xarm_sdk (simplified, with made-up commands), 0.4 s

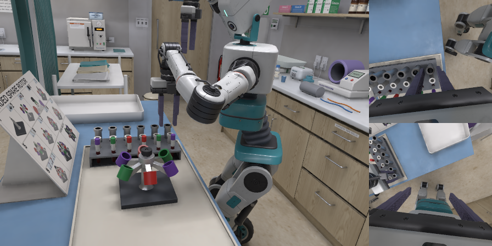R 299 58 351, 0 0 -100, 0 -100 0, 128. L 297 314 108, 0 0 -100, -86 -50 0, 40. Base. Camera 13 1221 486, 22 -90 -37, -96 -26 6
right.set_servo_cartesian([299.3, 57.5, 350.8, -180.0, 0.0, 0.0])
right.set_gripper_position(850)
left.set_servo_cartesian([296.6, 313.5, 107.9, -179.9, -0.2, -59.8])
left.set_gripper_position(268)
base.move(0.0, 0.0, 0.0)

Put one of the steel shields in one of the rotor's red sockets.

right.set_servo_cartesian([299.3, 57.5, 350.9, -180.0, 0.0, 0.0])
left.set_servo_cartesian([296.4, 313.7, 102.2, -179.9, -0.3, -59.9])
left.set_gripper_position(2)
